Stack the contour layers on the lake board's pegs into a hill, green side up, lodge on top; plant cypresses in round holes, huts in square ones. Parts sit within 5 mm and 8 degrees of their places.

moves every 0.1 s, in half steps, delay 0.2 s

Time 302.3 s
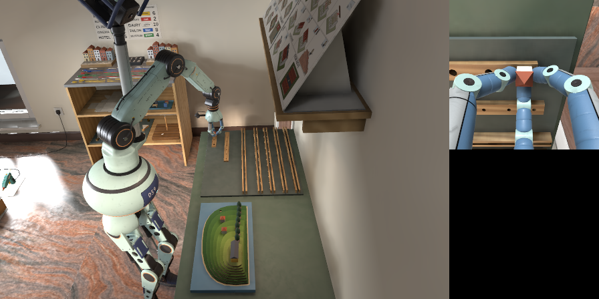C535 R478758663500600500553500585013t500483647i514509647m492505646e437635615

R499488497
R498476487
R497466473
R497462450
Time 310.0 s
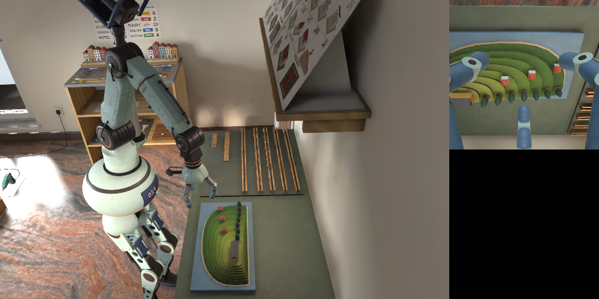C535 R463717490499600501553500585087t500448647i545526647m455526646e413600535

hold
hold
hold
hold
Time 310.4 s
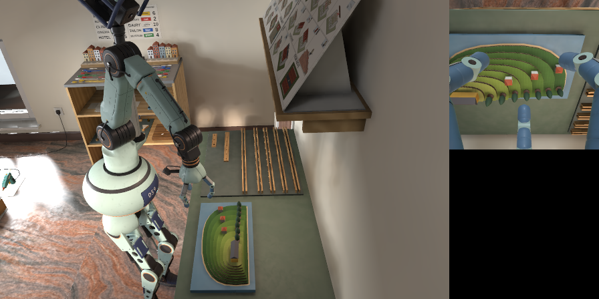C535 R462715489499600501553500585087t500448647i545526647m455526646e412600535

hold
hold
hold
hold
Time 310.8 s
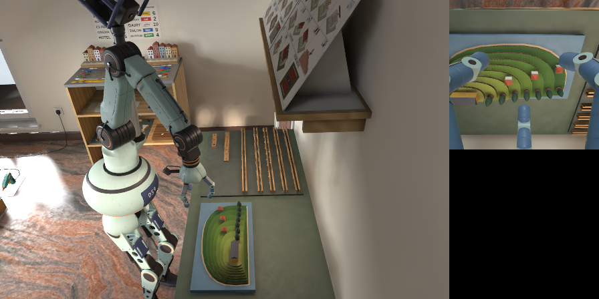C535 R462715489499600501553500585087t500448647i545526647m455526646e412600535

hold
hold
hold
hold
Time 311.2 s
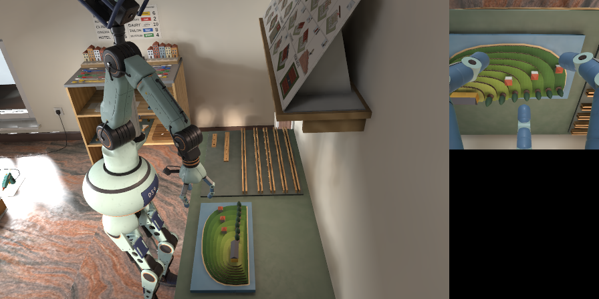C535 R462715489499600501553500585087t500448647i545526647m455526646e412600535

done
